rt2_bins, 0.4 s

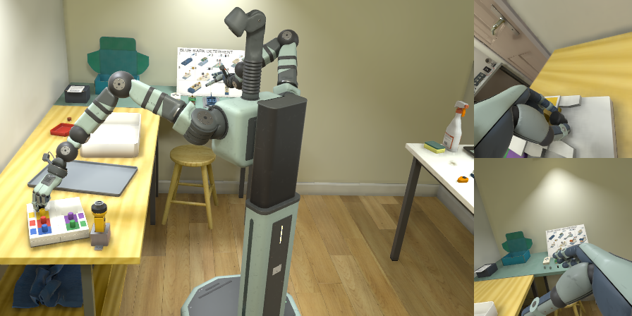R 521 -207 312, 80 42 -42, 54 -82 20, 81, tips 13 -10 103, 18 89 104, 3 90 105, -11 90 102. L 326 679 45, 13 9 -99, 45 -89 -2, 12, tips 14 -23 104, 12 -59 105, 5 -37 53, -9 -36 47. Base. Camera -1135 1197 911, 65 -63 -41, -67 -74 7

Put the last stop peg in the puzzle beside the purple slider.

0 128 128 128 128 128 128 0 128 128 128 128 128 128 128 128 128 128 128 128 140 121 156 128 128 123 167 128 132 128 129 124 128 128 128 133 129 129 132 128 128 128
